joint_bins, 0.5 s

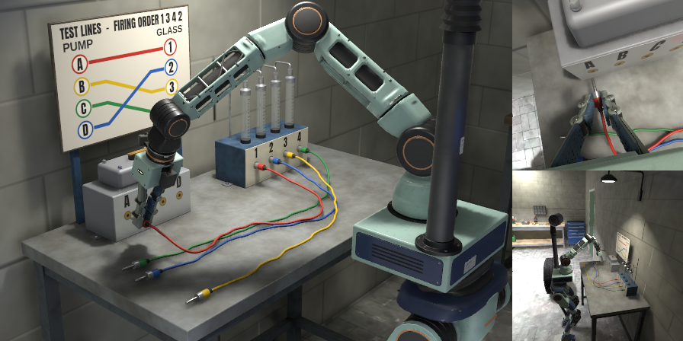R joints -10 47 41 91 -63 48 80, 564 336 936, 38 0 -93, 0 -100 0, 17. Torso joints 372. Base. Camera -641 1307 1627, 62 -70 -35, -75 -66 0

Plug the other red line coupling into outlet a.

128 129 125 124 126 126 128 0 128 128 128 128
